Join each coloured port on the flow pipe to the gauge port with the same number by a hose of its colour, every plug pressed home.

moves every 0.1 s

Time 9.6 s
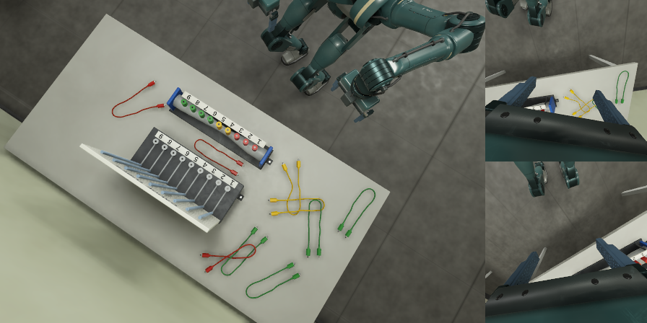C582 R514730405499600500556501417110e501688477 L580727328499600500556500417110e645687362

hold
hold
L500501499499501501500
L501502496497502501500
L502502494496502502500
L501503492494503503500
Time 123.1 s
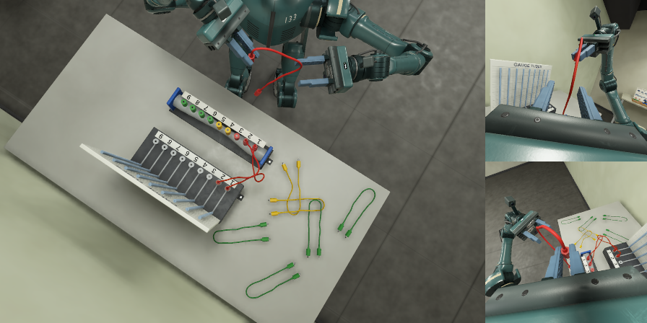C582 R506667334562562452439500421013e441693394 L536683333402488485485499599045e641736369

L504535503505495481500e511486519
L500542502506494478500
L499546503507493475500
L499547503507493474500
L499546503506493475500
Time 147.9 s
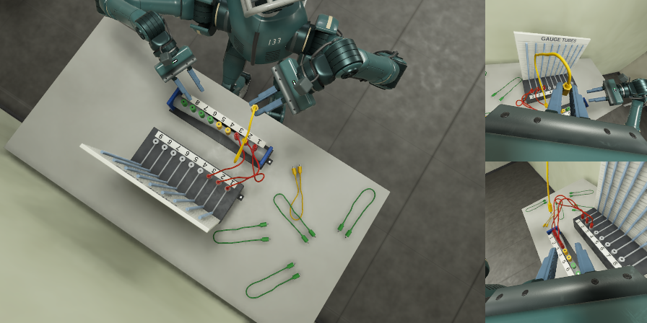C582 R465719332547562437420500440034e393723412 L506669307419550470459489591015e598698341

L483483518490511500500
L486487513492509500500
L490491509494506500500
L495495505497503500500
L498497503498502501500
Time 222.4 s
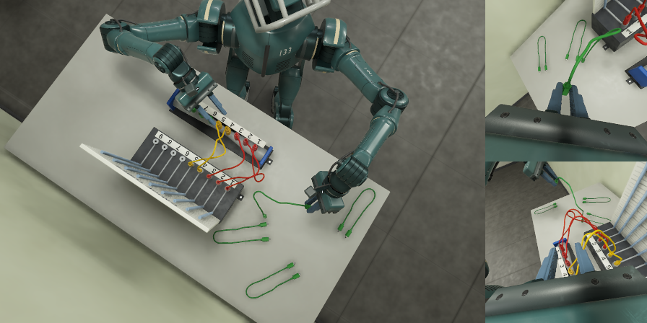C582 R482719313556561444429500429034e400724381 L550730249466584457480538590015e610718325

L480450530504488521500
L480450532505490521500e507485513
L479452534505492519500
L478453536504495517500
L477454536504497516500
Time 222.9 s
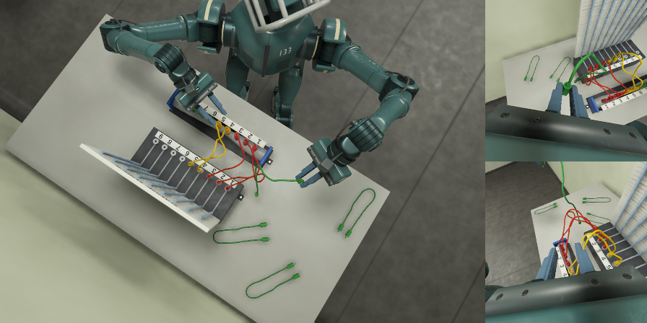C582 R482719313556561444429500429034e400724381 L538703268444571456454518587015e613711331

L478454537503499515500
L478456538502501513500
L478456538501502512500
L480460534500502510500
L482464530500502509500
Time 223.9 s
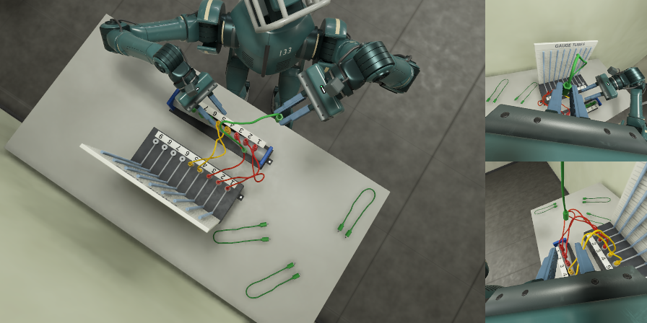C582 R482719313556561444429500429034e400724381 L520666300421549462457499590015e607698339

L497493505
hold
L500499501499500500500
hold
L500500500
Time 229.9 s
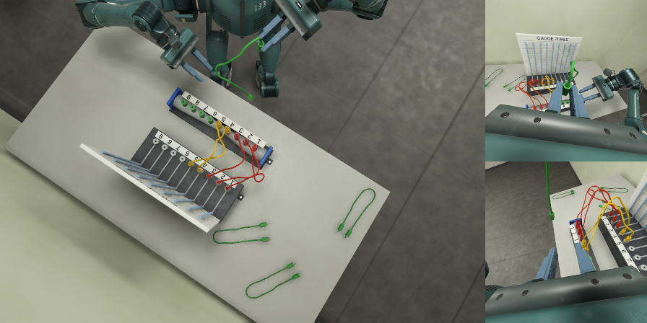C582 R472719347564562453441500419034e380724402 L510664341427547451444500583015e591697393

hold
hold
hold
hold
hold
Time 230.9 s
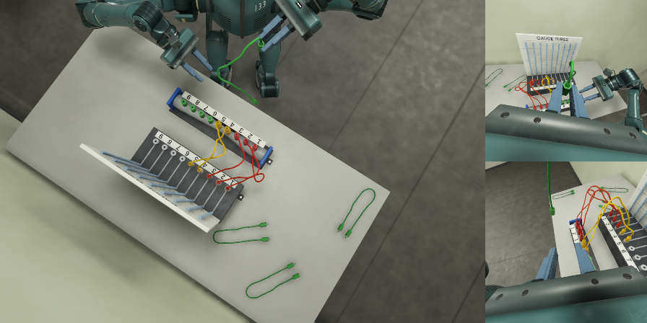C582 R472719347564562453441500419034e380724402 L510664341427547451444500583015e591697393

hold
hold
hold
hold
hold
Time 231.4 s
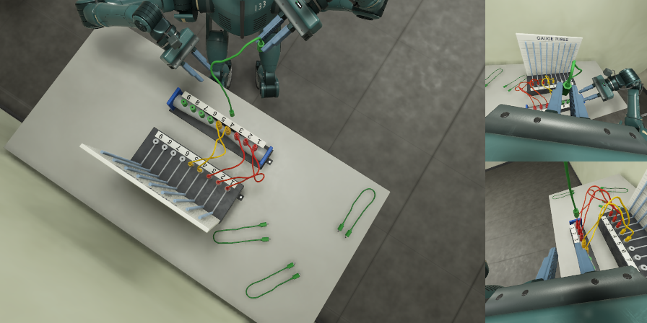C582 R472719347564562453441500419034e380724402 L510664341427547451444500583015e591697393

hold
hold
hold
hold
hold
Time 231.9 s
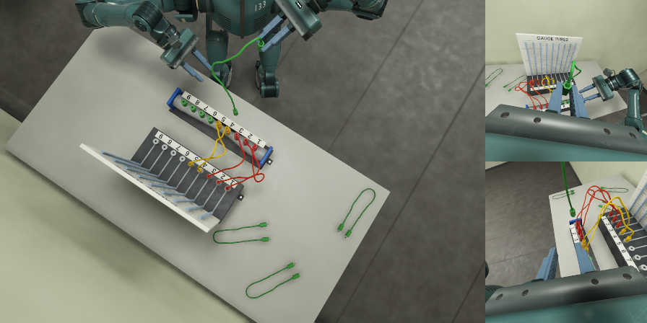C582 R472719347564562453441500419034e380724402 L510664341427547451444500583015e591697393

hold
hold
hold
hold
hold
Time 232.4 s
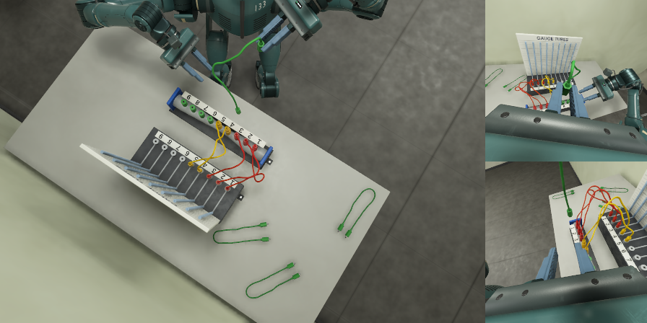C582 R472719347564562453441500419034e380724402 L510664341427547451444500583015e591697393

hold
hold
hold
hold
hold
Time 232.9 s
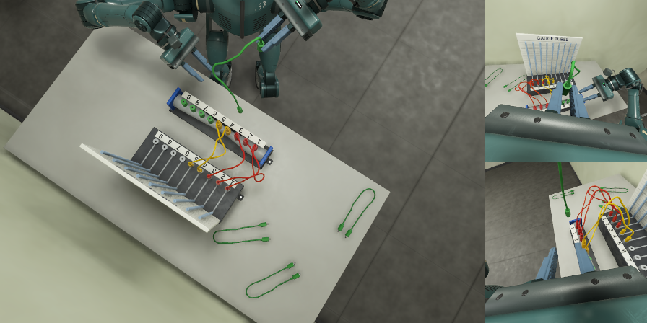C582 R472719347564562453441500419034e380724402 L510664341427547451444500583015e591697393

hold
hold
hold
hold
hold
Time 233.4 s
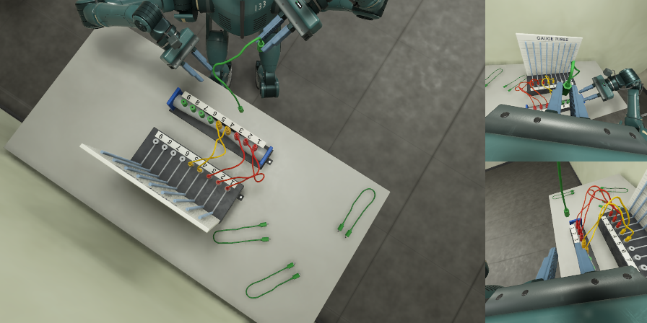C582 R472719347564562453441500419034e380724402 L510664341427547451444500583015e591697393

hold
hold
hold
hold
hold
hold
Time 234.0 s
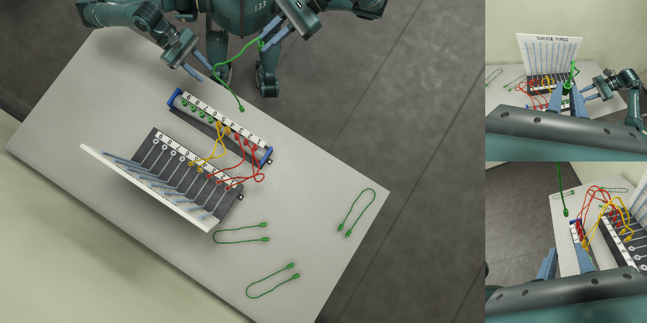C582 R472719347564562453441500419034e380724402 L510664341427547451444500583015e591697393

R504501496500500499500
R509503492499501498514
R517506485499501497500
R524508479499501495500
R529509474499502494500
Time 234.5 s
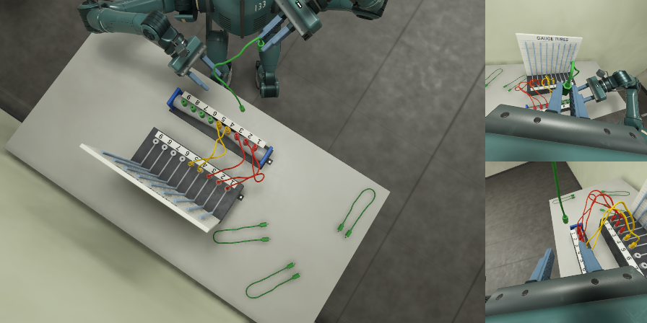C582 R479721341566558452440502420048e383724397 L510664341427547451444500583015e590697393

R531509473498502494500
R530509474498502494500
R526508477498502494500
R518505483498501496500
R511503490499500497500
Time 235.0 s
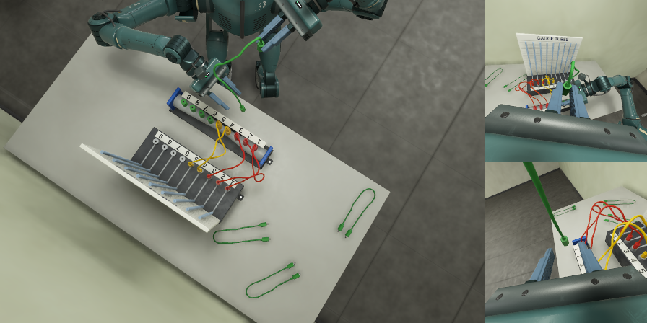C582 R493726328570550448438505422048e391724387 L510664341427547451444500583015e590697393

R505502495
hold
hold
R500499501500500500486
hold
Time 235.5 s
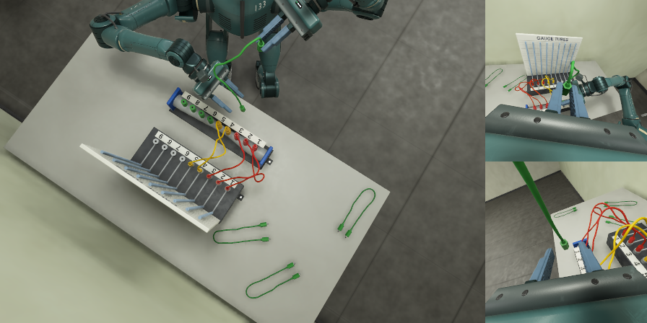C582 R495726327570548448438506422045e392724386 L510664341427547451444500583015e591697393

hold
hold
hold
hold
R504502498
R507504496e505496497
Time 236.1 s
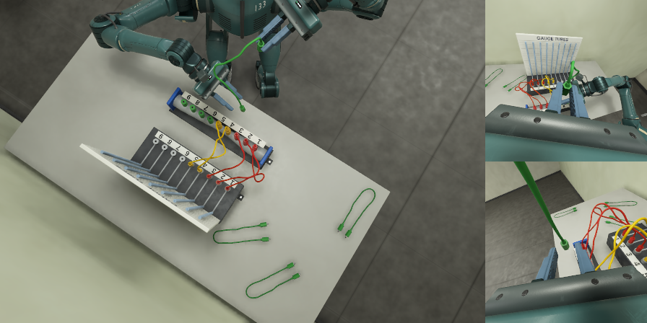C582 R495726326570548448438506422034e393724385 L510664341427547451444500583015e591697393

R511506494501501499500
R512506493
R510506493
R506503495
R503502498
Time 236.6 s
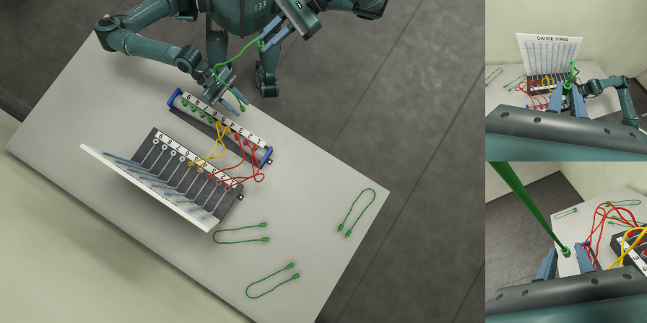C582 R500729323570548448437507422034e397723382 L510664341427547451444500583015e591697393

R501501500
hold
R500500500500500500466
hold
R500500500
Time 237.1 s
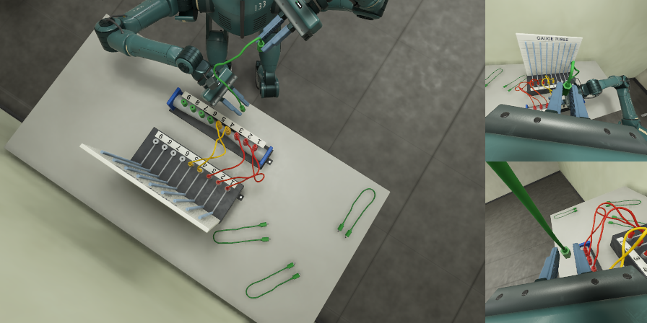C582 R501729323570548448437507422022e397723382 L510664341427547451444500583015e591697393

hold
hold
hold
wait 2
R496501500 L498504500500499500500
R491502499 L496510500500498500500
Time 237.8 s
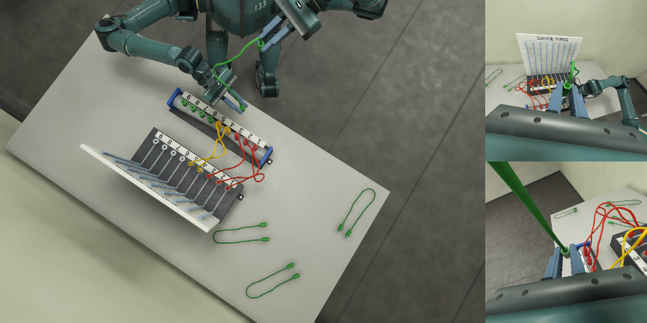C582 R500729323570548448437507422015e396724382 L510665341427547450444500583015e591697393

R483505498500499501500 L493519500500496500500
R475507497500499502500 L489527500500494500500
R466509495501499502500 L485536500500493500500
R460511494501499503500 L483543501500491500500
R457513493 L482547501500490500500
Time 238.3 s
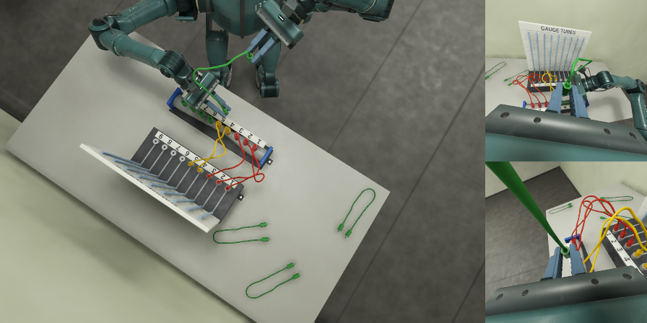C582 R485734321570551450439506421015e388730388 L503681341434547442434500575015e597700393

R456513494500499503500 L481548501500490500500
R455513494500499503500 L481549501500490500500e498497504
R456513494501499503500e484511519 L481549501500490500500e493493503
R455513494501499503500 L481549501500490500500
R457513493501499503500 L481549501500490500500
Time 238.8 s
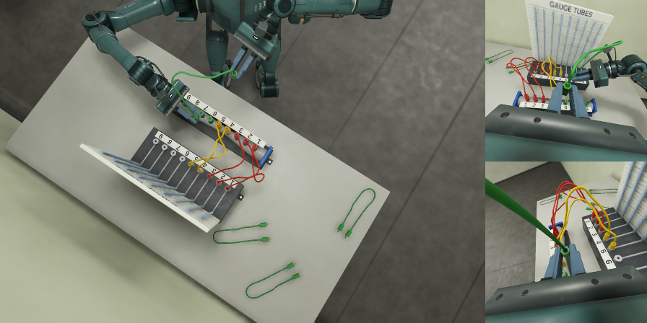C582 R461741318568555452440504420015e378738398 L493708342446547430421501561015e595699394

R460516491501499503500 L481552502500491501500
R464518488501499503500 L480555502501491501500e473494488
R470522484500499503500 L480558501501492500500e467496484
R475526481500499503500 L480559501500493500500e463500480
R482529477501500503500 L482558501500493501500e460505477
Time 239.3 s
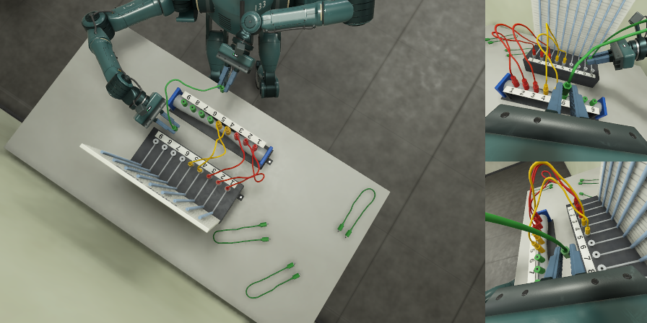C582 R442752311566559454442502419015e375744401 L482739342457547423413500548015e579696387

R488530475501500503500 L482555502500494501500e458510476
R491527477 L484549502500495500500e460513479
R493521482500499501500 L488538501500495500500e467513484
R496513489 L492524501e478509490
R498507494500500501500 L495513501
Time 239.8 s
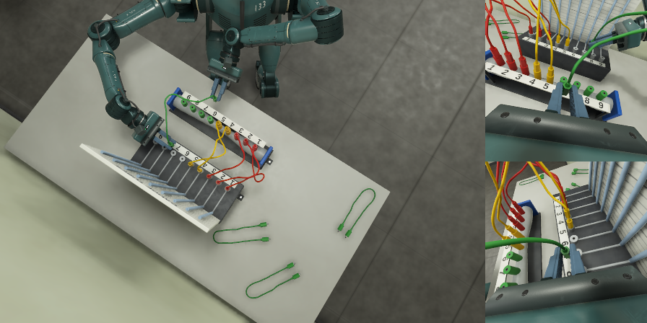C582 R437764301565561456443501418015e379747395 L474762343464546419408500540015e560702377

R499503497 L498507501500499500500
R500502498 L499504500
hold
L500501500
hold
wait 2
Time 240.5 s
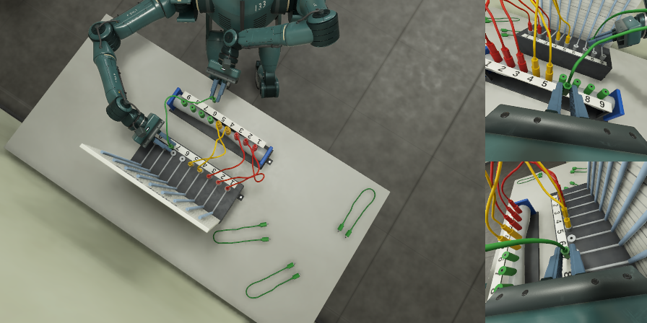C582 R437765300565562455443500418015e379747394 L474764343465546419408500539015e558703376

R501500498 L499500497
R504500495 L498500492
R508501491 L496501486
R511502487 L495502480
R513502485 L493503477e497506495
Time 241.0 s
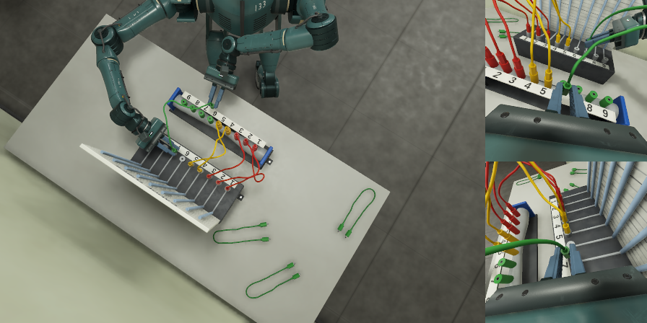C582 R441766295565562455443501418015e382747390 L472765336465546419408500539015e558705374

R513502484 L493503476e496506496
R510503487 L494503481
R508504491 L496505487501500500500
R505505495 L498506494
R502506498 L499506498
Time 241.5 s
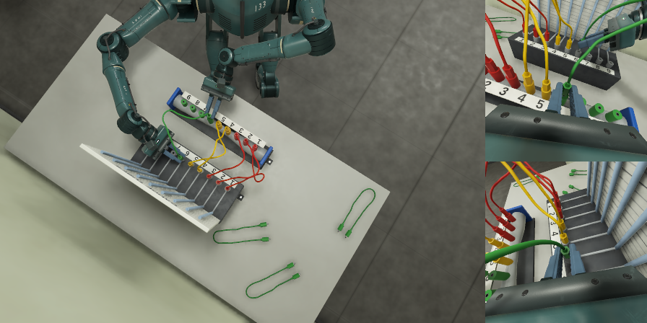C582 R445768290565562455443500418015e387747384 L469767328465547419408500539015e556709372

R500508500 L500507500
R500509500500500501500 L500509500
R500511500 L500512500501500500500
R500516500501500501500 L500517500502500499500
R500520500502500502500 L501520500503500498500e495506497
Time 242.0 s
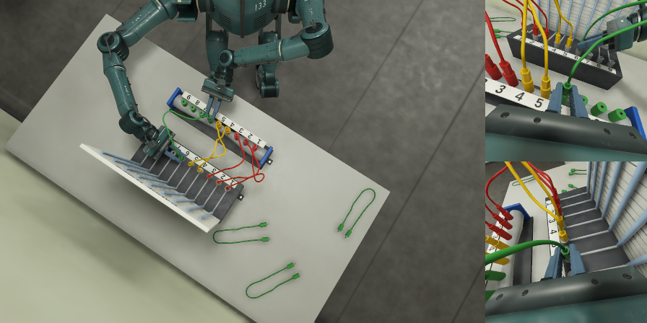C582 R445770290565561454442499418015e386749385 L469771328465545418408500539015e555711370

R500523500 L501524500505500498500e495506497
R500525499504500503500 L501523500
R500523499 L501524500
L501525500
hold
hold
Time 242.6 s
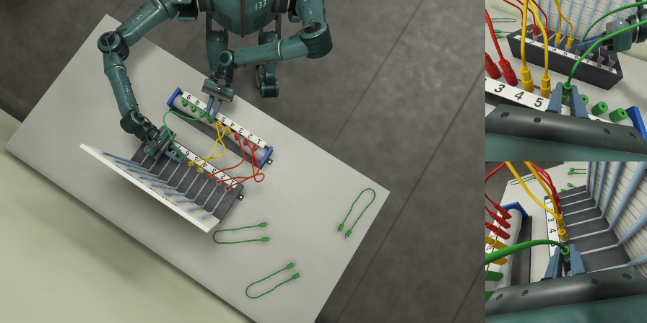C582 R445771290564561453442498419015e386750385 L469771328465544417408500539015e554712370

R500525499 L500527499
R500526499 L500529499507500497500
R500527499
R500526499 L500528499
R500520499504499502500 L500521499
R500512500504499501500 L500514499506501498500
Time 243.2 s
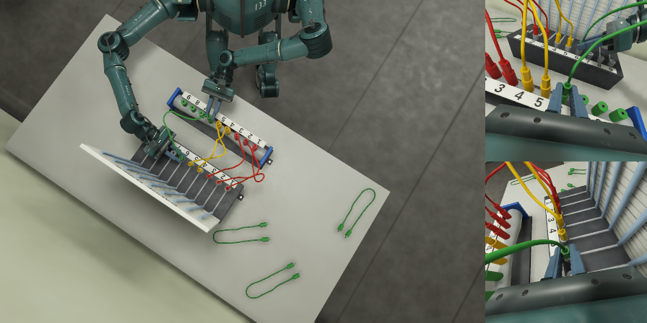C582 R445771290564561453442498419015e386750385 L469771328465545418408500539015e554712370

R500505500503499501500 L500506499504501498500
R500499500502499500500e501493499 L500499500502500499500
R500497500e500494501 L500498500
hold
L500497500
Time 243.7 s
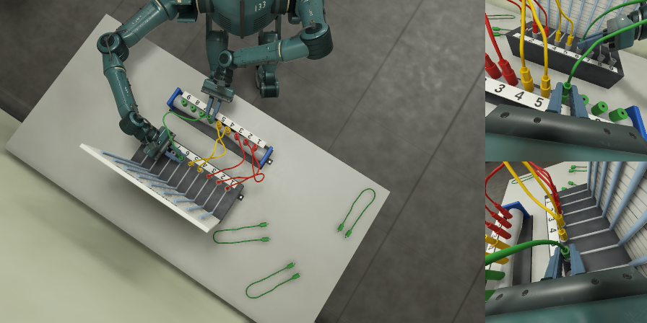C582 R445771290564562455443500418015e386748385 L469771328465547419408500539015e555711370

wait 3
R500496501
R500494501
hold
hold
R500495501499500499512 L500499500499500501512
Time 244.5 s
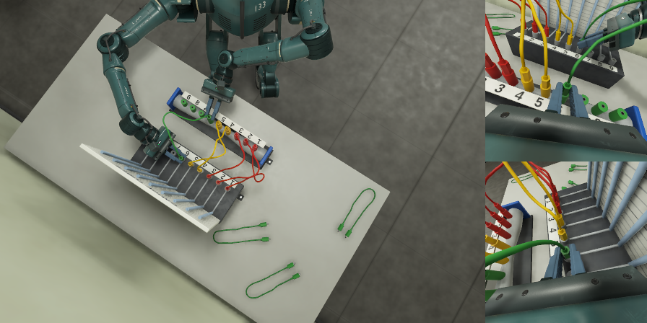C582 R445771290564563456443501418015e387748385 L469771328465548419408500539015e555711371

R500497501 L500500500
hold
L500504501
R498502501 L501501502
R497498502 L502498504
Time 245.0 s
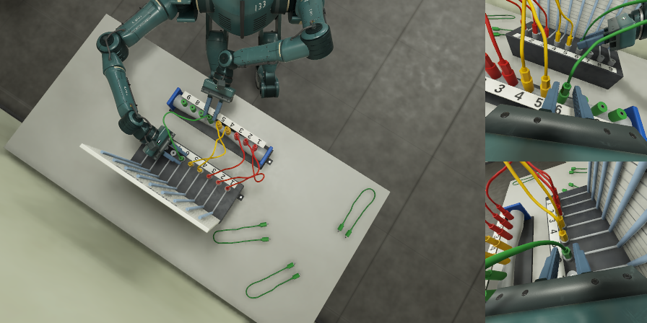C582 R445770290565562455443500418027e386748385 L469770328465547419408499539027e555711370

R495493503 L503493507e502492506
R493488505 L504488511500500499507
R489479508 L506478514
R487471509500500500507 L507469516500500500500
R486463510 L508460517e516477519
